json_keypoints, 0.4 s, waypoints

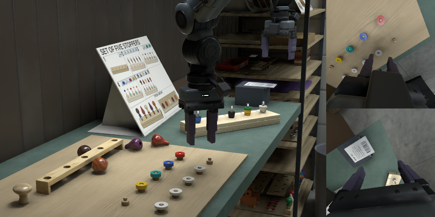R 359 -330 201, 0 0 -100, -96 26 0, 94. L 364 419 95, 0 0 -100, -74 -68 1, 41. Base. Camera -46 1482 439, 42 -88 -23, -90 -43 -1
{"right": {"points": [359.5, -329.7, 321.4, 414.3, -344.6, 201.3, 304.4, -314.4, 201.5]}, "left": {"points": [363.9, 419.5, 214.5, 341.2, 398.4, 94.7, 385.9, 439.5, 94.4]}, "base": [0.0, 0.0, 0.000]}

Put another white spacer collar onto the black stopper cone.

{"right": {"points": [359.6, -330.1, 321.5, 414.4, -345.2, 201.4, 304.5, -315.0, 201.6]}, "left": {"points": [362.4, 431.2, 184.3, 339.7, 410.7, 64.4, 384.4, 451.8, 64.2]}}
